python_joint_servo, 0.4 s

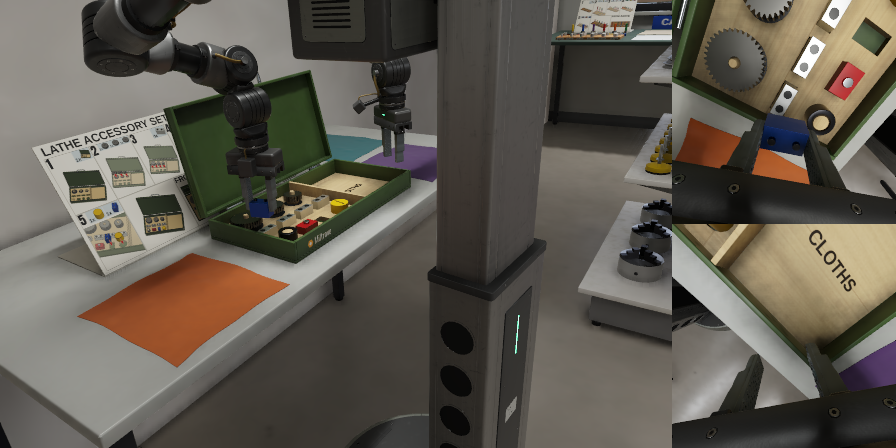R joints 63 51 -108 125 -66 -36 93, 303 -310 117, 0 0 -100, 91 -41 0, 50. L joints 70 10 -112 104 -70 -25 115, 369 86 106, 0 0 -100, -93 -37 0, 44. Torso joints 945. Base. Camera -477 764 530, 62 -67 -41, -75 -66 -7
right.servo_j([1.101, 0.891, -1.883, 2.185, -1.146, -0.621, 1.631])
right.gripper.move(0.050)
left.servo_j([1.217, 0.182, -1.947, 1.817, -1.225, -0.439, 2.002])
left.gripper.move(0.044)
torso.move(0.945)
base.move(0.000, 0.000, 0.000)

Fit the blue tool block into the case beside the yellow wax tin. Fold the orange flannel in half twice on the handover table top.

right.servo_j([1.100, 0.892, -1.883, 2.185, -1.145, -0.622, 1.630])
left.servo_j([1.223, -0.066, -1.995, 1.696, -1.219, -0.390, 1.980])
left.gripper.move(0.039)
